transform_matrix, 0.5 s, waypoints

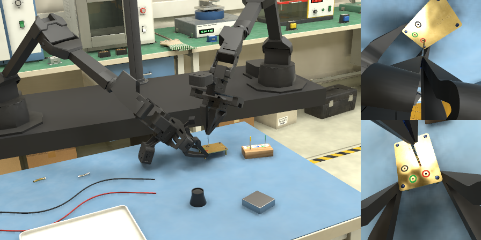R 440 28 15, 0 71 -71, 100 0 0, 50. L 446 50 74, 23 -38 -89, 85 52 0, 1. Camera 1427 -317 522, -89 27 -37, 30 95 -5
right matrix: 0.003 1.000 0.000 0.440 0.705 -0.002 0.709 0.028 0.709 -0.002 -0.705 0.015; gripper: 0.050
left matrix: -0.469 0.852 0.232 0.446 0.761 0.523 -0.383 0.050 -0.448 -0.003 -0.894 0.074; gripper: 0.001

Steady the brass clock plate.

right matrix: 0.003 1.000 0.000 0.440 0.705 -0.002 0.709 0.028 0.709 -0.003 -0.705 0.015; gripper: 0.045
left matrix: -0.469 0.852 0.232 0.448 0.761 0.523 -0.383 0.047 -0.448 -0.004 -0.894 0.066; gripper: 0.000
